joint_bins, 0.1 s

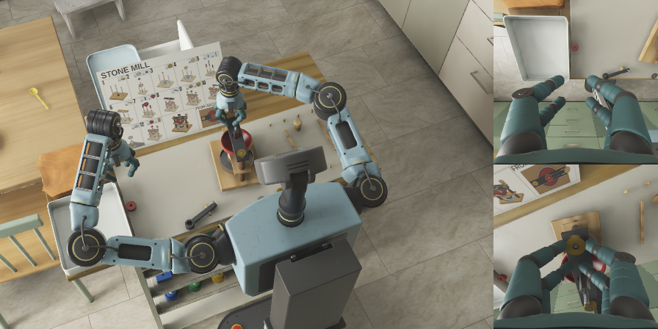R joints 110 8 -105 63 -67 88 -19, 543 -23 190, 0 0 -100, -33 -94 0, 22, tips 18 -19 131, 19 19 131, -19 13 130, -19 -11 129. L joints 122 73 -91 103 -73 116 -55, 403 360 300, 0 -1 -100, 0 -100 1, 31, tips 19 23 131, 19 -24 131, -19 -24 131, -19 24 131. Torso joints 715. Base. Camera -532 362 1649, 51 -21 -83, -37 -93 1

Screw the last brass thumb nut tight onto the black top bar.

128 124 125 122 131 127 170 18 128 127 129 128 129 128 128 128 128 128 127 128 128 128 128 128 128 128 128 72 128 128 128 128 128 128 128 128 128 128 128 128 128 128 128 128
